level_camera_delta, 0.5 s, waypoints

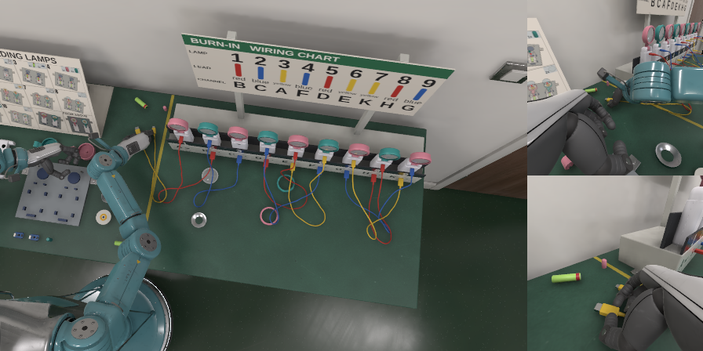R -416 1359 485, -18 80 57, 96 0 29, 4, tips 18 33 106, 19 60 108, 6 44 70. L -579 1258 335, 51 79 -35, -56 0 -83, 12, tips 17 -28 106, 17 -66 108, 6 -44 74. Base. Camera 1357, 1 97 24, 100 -1 0

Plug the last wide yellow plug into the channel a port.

R499467500500500500497t500502499i500498499m500500496 L500499500500500500501t500500500i500500500m500500500 B500500500
